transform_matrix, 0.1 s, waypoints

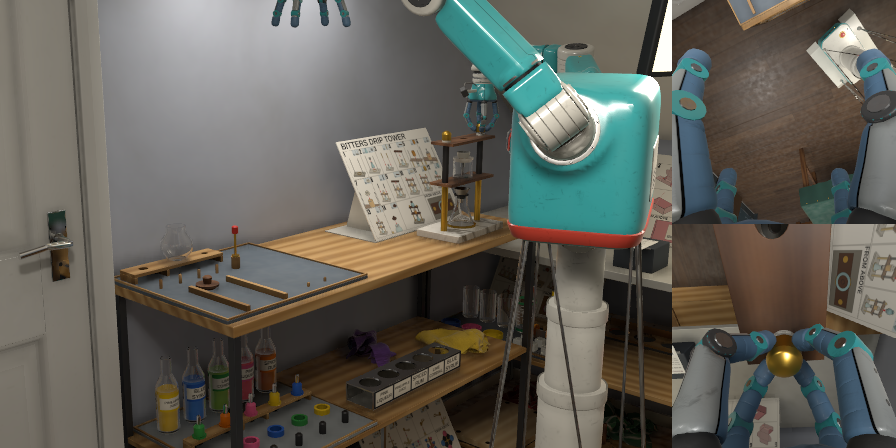R 374 -689 1156, 1 1 -100, 37 -93 0, 21, tips 0 -18 122, 18 0 123, 0 17 122, -17 0 122. L 504 240 1467, 0 0 -100, 1 -100 0, 126, tips 0 73 123, 73 0 123, 0 -73 123, -73 0 123. Base. Camera -186 1833 1493, 36 -90 -24, -93 -37 0
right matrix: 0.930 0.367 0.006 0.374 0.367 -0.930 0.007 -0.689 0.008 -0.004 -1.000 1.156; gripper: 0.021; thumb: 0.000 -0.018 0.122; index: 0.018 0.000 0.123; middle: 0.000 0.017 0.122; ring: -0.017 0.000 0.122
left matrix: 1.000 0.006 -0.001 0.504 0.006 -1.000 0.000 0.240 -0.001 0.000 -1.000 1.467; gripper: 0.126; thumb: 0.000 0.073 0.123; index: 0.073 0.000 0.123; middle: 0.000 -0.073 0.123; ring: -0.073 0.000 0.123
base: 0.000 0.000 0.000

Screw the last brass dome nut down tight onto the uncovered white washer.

right matrix: 0.863 -0.505 0.008 0.373 -0.505 -0.863 0.000 -0.690 0.007 -0.004 -1.000 1.158; gripper: 0.005; thumb: 0.000 -0.006 0.117; index: -0.001 0.000 0.113; middle: 0.000 0.001 0.114; ring: 0.000 0.000 0.114
left matrix: 1.000 0.001 0.000 0.504 0.001 -1.000 -0.001 0.240 0.000 0.001 -1.000 1.467
base: 0.000 0.000 -0.001
